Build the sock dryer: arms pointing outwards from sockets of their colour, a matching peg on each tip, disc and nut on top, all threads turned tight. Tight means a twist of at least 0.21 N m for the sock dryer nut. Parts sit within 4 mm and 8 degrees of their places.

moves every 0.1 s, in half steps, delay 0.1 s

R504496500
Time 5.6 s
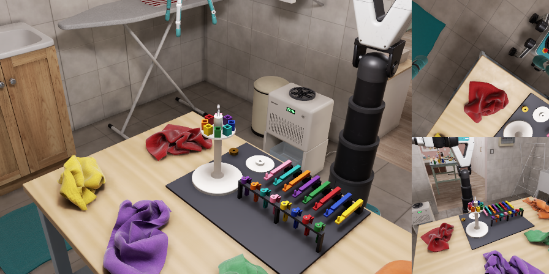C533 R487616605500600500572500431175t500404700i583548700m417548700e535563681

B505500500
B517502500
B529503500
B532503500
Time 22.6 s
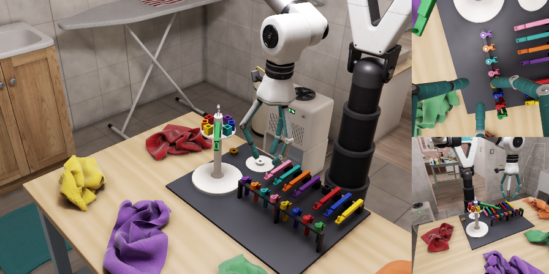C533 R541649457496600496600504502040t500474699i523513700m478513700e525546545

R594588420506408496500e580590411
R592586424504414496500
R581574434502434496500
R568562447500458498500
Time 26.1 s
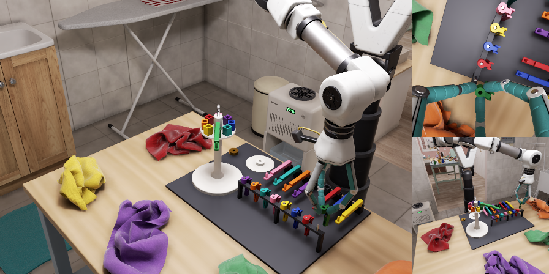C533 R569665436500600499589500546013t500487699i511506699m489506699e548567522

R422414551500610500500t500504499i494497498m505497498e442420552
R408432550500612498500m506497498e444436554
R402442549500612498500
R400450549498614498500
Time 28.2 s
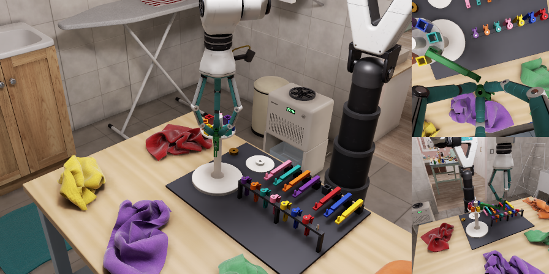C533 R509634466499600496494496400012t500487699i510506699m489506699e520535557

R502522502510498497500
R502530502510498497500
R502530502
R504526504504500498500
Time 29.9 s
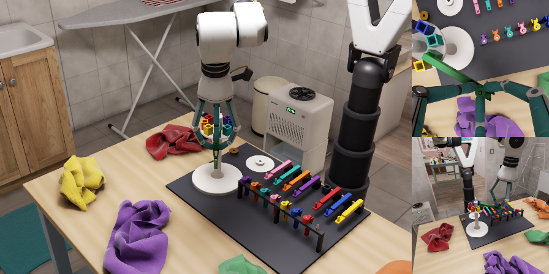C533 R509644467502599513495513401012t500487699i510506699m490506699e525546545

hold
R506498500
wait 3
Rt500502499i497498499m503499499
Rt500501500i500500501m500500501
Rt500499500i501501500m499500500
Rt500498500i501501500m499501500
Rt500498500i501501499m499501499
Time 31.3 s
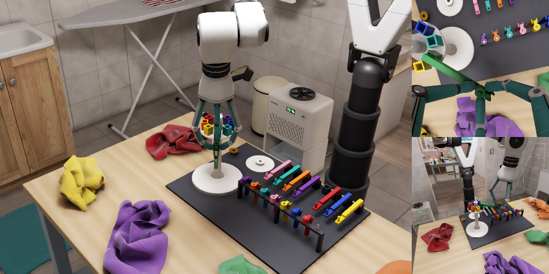C533 R509644467502599513495513401017t500485699i513507699m487508699e525546545

Rt500499500
Rm499500500
hold
Rt500496500i503502500m496502500
R502492500t500491500i508505500m492505500e506496496
R502484500t500489500i510506500m490506500
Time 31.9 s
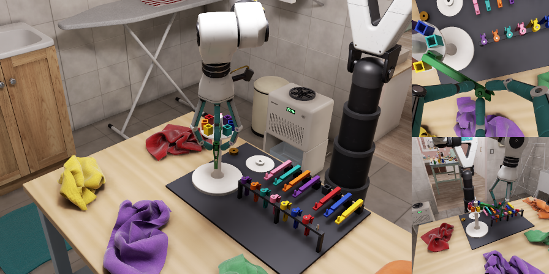C533 R509644467502599513495513401024t500482699i515509699m484509699e525546545

R502472500t500491501m493504501
R508462503t500492501
R528454504t500498500
R554456502t500501500
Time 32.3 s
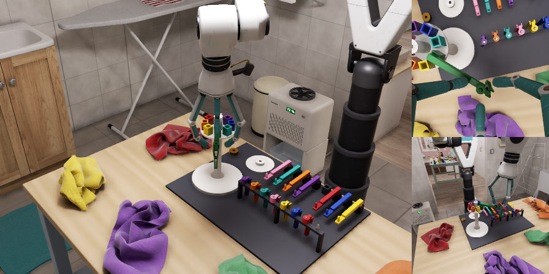C533 R510639467502599513495513401045t500471700i524514699m476514700e525542546

R590478498
R617510496t500501500e517480489
R629542493e524492478
R631562491e526506468
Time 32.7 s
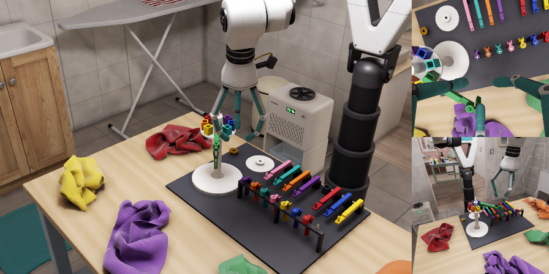C533 R524638467502599513495513401044t500472700i524514699m476514700e527538546

R627574491498502500500e527516462
R625578491498504500500
R625580493494510502500
R625580495492516501500
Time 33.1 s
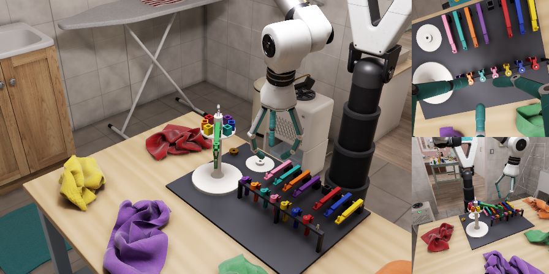C533 R545650465501599512493512401044t500472699i524514699m476514700e532539540

R623580495490520503500e539516459
R623580497488524503500e547512455
R625580495488524503500e556514452
R625578497488524501500e547530455
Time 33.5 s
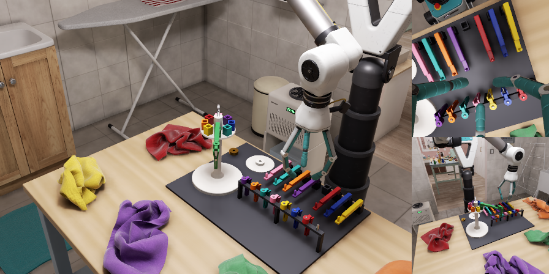C533 R568666464500600505479505402044t500472699i524514699m476514700e541542530

R623574497490520501500e537554459
R619568496492516501500e520578467
R604558497494510500500e508590476
R588546496496506500500e507584482
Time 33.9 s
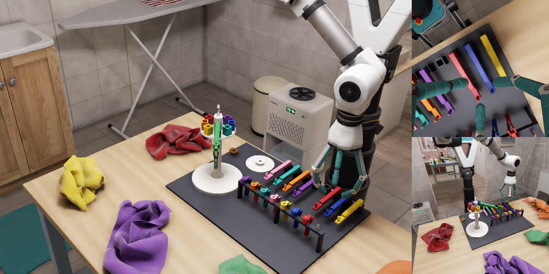C533 R588679463500600501470501405044t500472699i524514699m476514700e547553524

R566536497e507574486
R550526498e505560492
R532514498e502540496
hold
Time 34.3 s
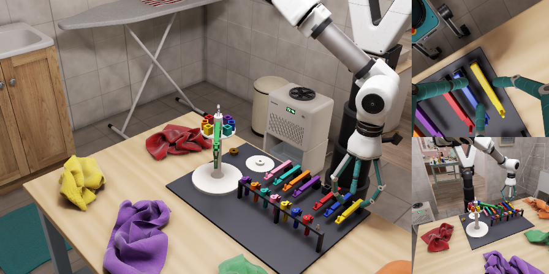C533 R597684462500600500469500405044t500472699i524514699m476514700e548561522

hold
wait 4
R500500500
hold
hold
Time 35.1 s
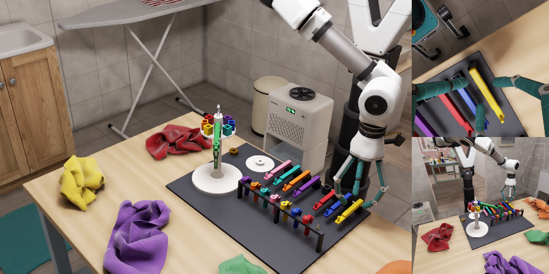C533 R598684462500600500469500405044t500472699i524514699m476514700e548564522

hold
R502510502t500503500i498499500m503498499
R502520502t500508500i493496500m508495499
R504528502t500512500i490494500m511494500
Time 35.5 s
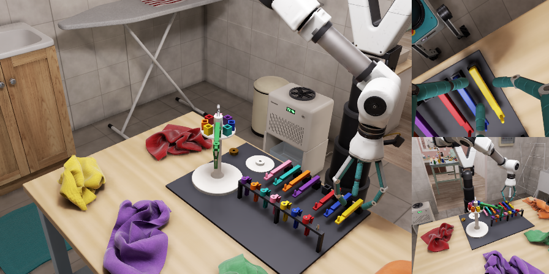C533 R598685462500600500469500405041t500474699i524514699m477513699e548564522

R504526500t500512500i490494500m510494500
Rt500505500i496498500m504498500
R502508500t500503500i496498500m503498500
Rt500503499i497498499m504498499
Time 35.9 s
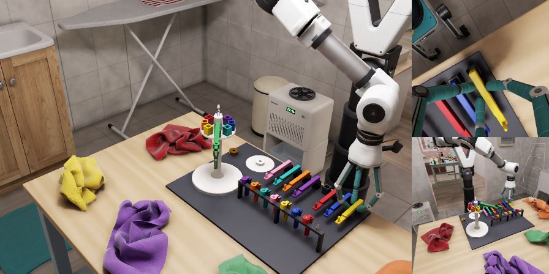C533 R598689462500600500469500405018t500486700i514508699m487507699e548568522

R502500500i495497498m505497498
Rt500505498i494496498m506497498
Ri494496498
R502496500498500502500m504499499
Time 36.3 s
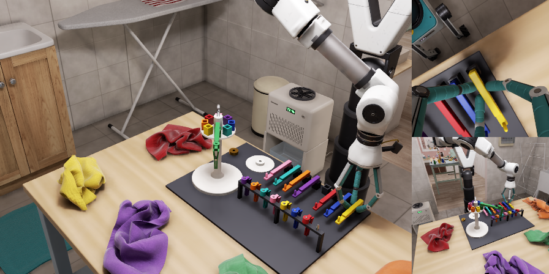C533 R598690462500600500469500405013t500488699i513508699m490505698e548568522

R504492502i493496498m504500499
R504486502t500504499m505499499
R502482500498500502500
R502474500
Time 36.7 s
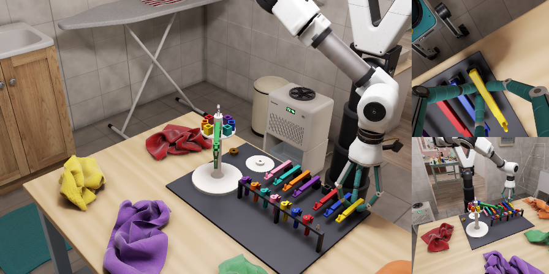C533 R598688462499600499469499405012t500489698i513508699m491504698e548566522

R502466500
R500448500
R490432501e487452511
R462414505
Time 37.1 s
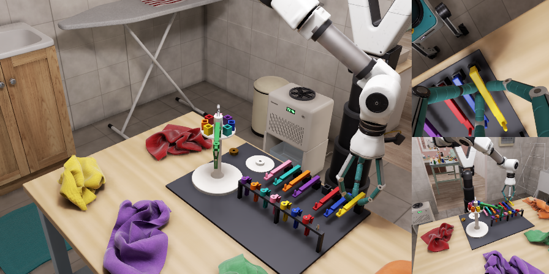C533 R598680462499600498469498405012t500489698i513508699m491504698e546561523

R427404513
R398400521
R382404526
R374410529e428442579
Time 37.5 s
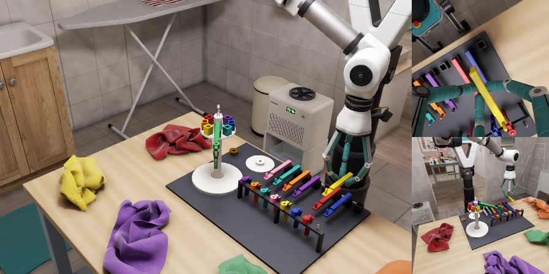C533 R585666464499600498469498405012t500489698i513508699m491504698e539552530

R371414533500500502500
R371416533500500504500
R373418535
R373422537500500504500e450460587
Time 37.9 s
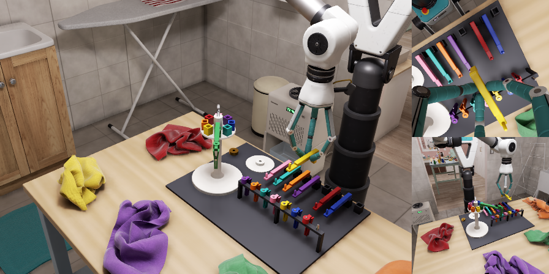C533 R560650470498600497469497405012t500489698i513508699m491504698e524541548

R371424539e454464589
R369426543500500504500e458468589
R368430545500500504500i492495497m505501498e460478589
R366436547e464484588
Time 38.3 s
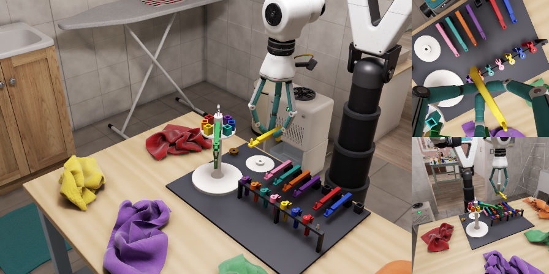C533 R536638477496600497469496405012t500489698i513508699m491504698e516535564

R364444548e468492584
R362458550500500502500e470502578
R364474552e473510572
R382498548e476520556
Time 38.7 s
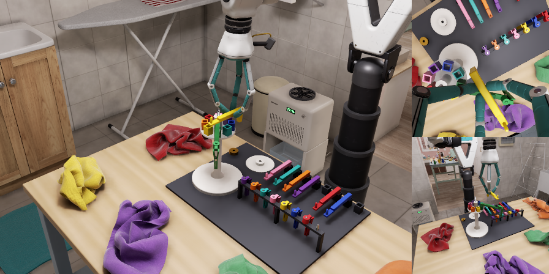C533 R515630485496600496469495405012t500489698i514508699m491504698e512534575

R405518541e479526541
R440536528e484528523
R467538516
R487528507
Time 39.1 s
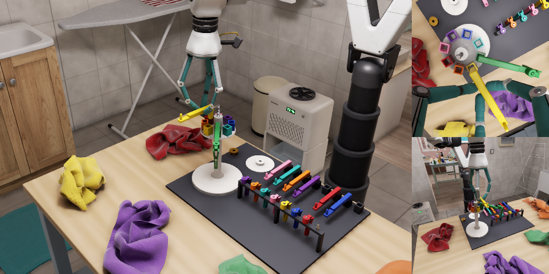C533 R499634491496600496469495405012t500489698i514508699m491504698e508537583

R498512502
hold
hold
hold
R504498500
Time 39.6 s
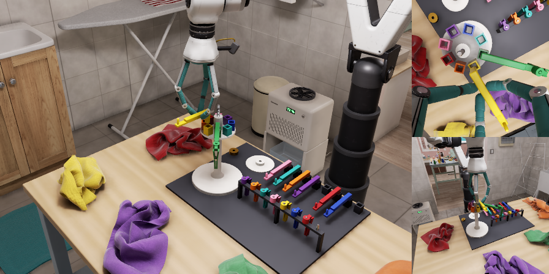C533 R498637492495600496469495405012t500489698i514508699m491504698e508539583

Rt500502500i492494497m504501500
R506498500
hold
Rt500503499i493496498m503499499
Rt500502499i494497498m502499499
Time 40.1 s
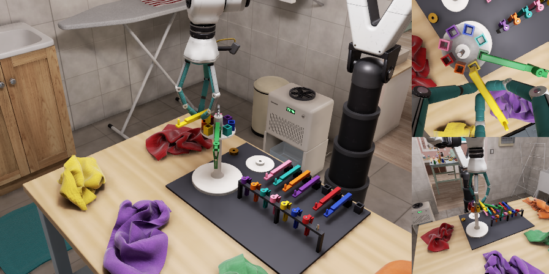C533 R498637492495600496469495405012t500489699i514508699m491504699e508539583

hold
Ri495497498m503500499
R502498500498500500500i495496498m503501499
R502504504494498498500
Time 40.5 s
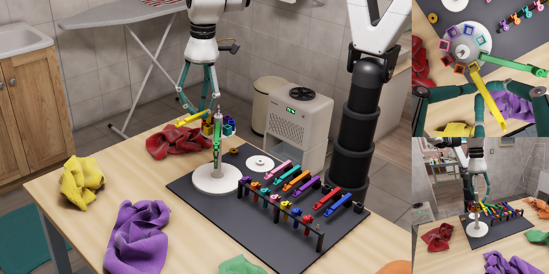C533 R499637492495600496469495405012t500489699i514508699m491504699e507539583

R502510506490496493500
R501514508490496493500i494496498m504500499
R502516504
R504520500
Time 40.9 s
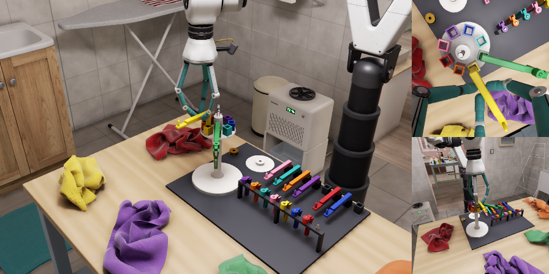C533 R498638492498600492470492405012t500489699i514508699m491504698e506541586

R504522498
R504526498
R504528500
R504520500
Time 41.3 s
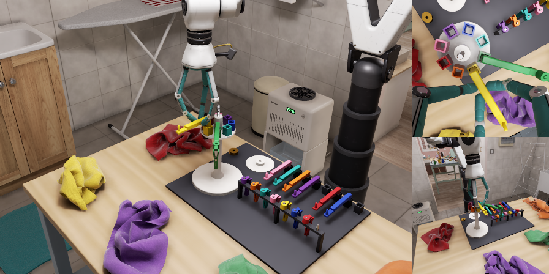C533 R498642492499600491471491405012t500489699i514508699m491504698e505544587

hold
R504500500
hold
hold
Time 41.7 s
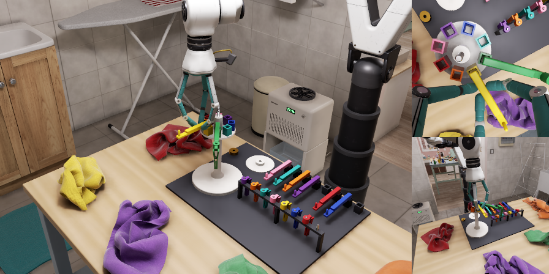C533 R498645492499600491471491405012t500489699i514508699m491504698e505545586

R504496500i496497499m502501500
R502494500t500501500i499499500m501500500
R500486498t500499500i501500500m499500500
R498480496t500498500i501500500m499501500e502492496
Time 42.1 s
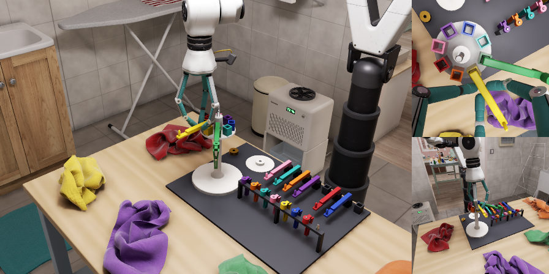C533 R498645492499600491471491405013t500489699i514508700m491504699e505545586

R495470492t500497500i501501500m498501500e504486494
R497462488t500497500i502501500m498502500
R518454475500508500500t500494500i504503499m494504500
R547454461502518500500t500489500i509505499m489507500
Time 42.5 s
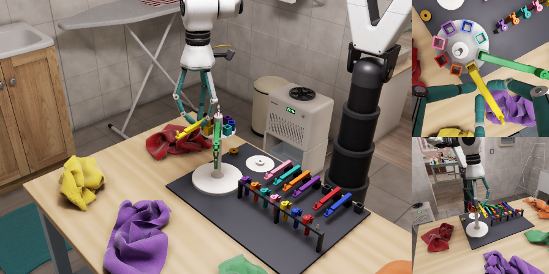C533 R497640491499600491470491405018t500485699i516509700m489505699e506542585

R582464442502540498500t500490501i506504500e524474440
R607480427502560496500m493505501e532474420
R618508422502580494500e539482405
R618534424505592492500t500499500i500499500e541498399
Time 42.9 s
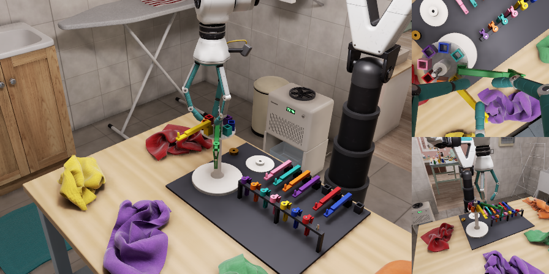C533 R511635481498600493448493415039t500475700i523514700m478512699e512537572

R611562430505600492500e543514397
R605580433504604494500e545528399
R597594439504604494500e549536399
R590600440502600496500e553544402
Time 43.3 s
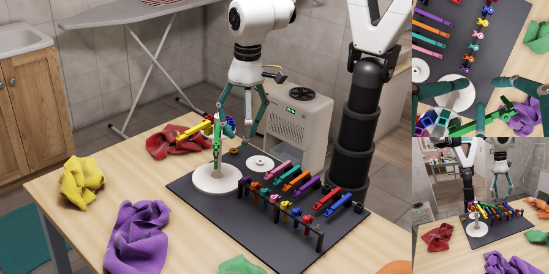C533 R527644470499600496413497451040t500474699i524513700m477513700e518539558

R586602442502594498500e557550406
R582602446502586498500e556562412
R572588451502570498500e553558426
R559574460502552500500
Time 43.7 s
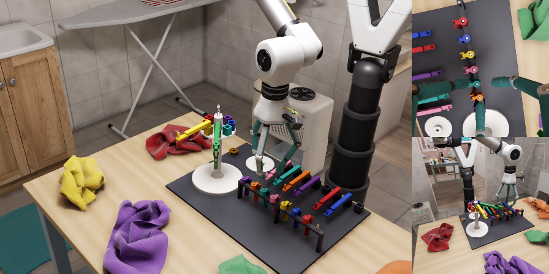C533 R542662460500600499400500506040t500474699i524513700m477513700e528546541

R544556469500534500500
R534542476500520500500
R521524485
hold
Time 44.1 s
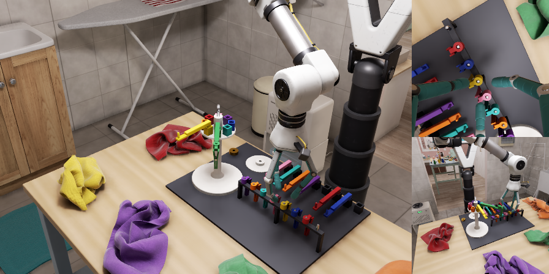C533 R550673454500600500405500530040t500474699i523513700m477513700e535554533

hold
hold
R504510500t500503500i497499500m503498500
R502522498t500508500i492496500m508496500
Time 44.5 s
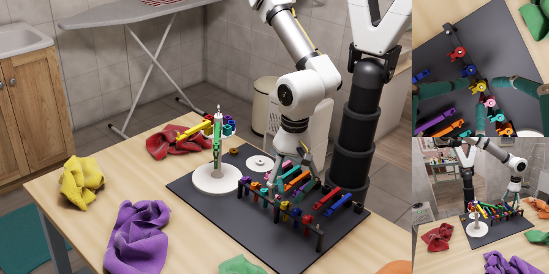C533 R551675453500600500405500532040t500474699i523513700m477513700e536556532

R502528498t500512500i489494500m511494500
R502526498t500503500i498499500m501499500
R502516500t500505499i493496498m507496498
Rt500502500i498499500m502498500
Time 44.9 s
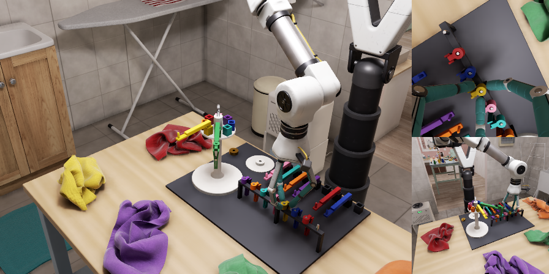C533 R551679453500600500405500531023t500483699i516509700m485509700e536560531

Rt500502499i497498499m503498499
Rt500504498i495497498m505497498
R504494500t500504499
R504488500i495497498m506497498
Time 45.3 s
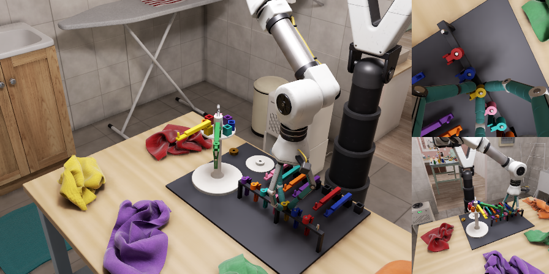C533 R551680453500600500405500531013t500487698i512506698m489506698e536560531

R504478500
R504466500500498502500i495497499
R502452500500496502500i495498499e498472506
R502438500500490500500t500503499e495464510
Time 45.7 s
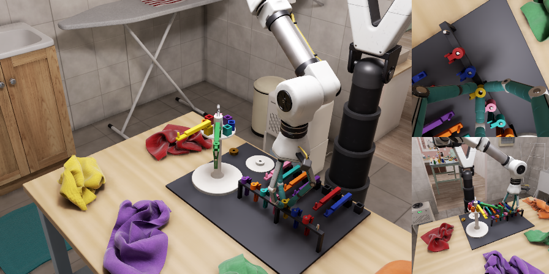C533 R551677453500600500405500531013t500488699i511506698m489506698e536558531

R500422502500480500500e491458515
R498408502500466500500e488452521
R492388505500444500500m505498499e484446527
R485370507500426500500
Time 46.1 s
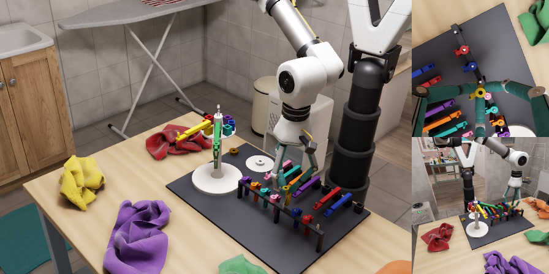C533 R550663453500600500402500517012t500488698i511506698m489506698e534548535

R475360512500408502500
R465360516500398502500
R452370521500392502500e468462552
R442384524500390502500e468470552
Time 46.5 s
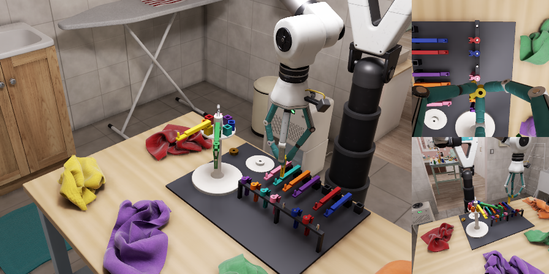C533 R547643455499600499404499472012t500488698i511506698m489506699e530540541

R430402527500390502500e466480552
R420420530502388502500e464494550
R409440534502388502500e462506549
R403460535502388504500e463516547
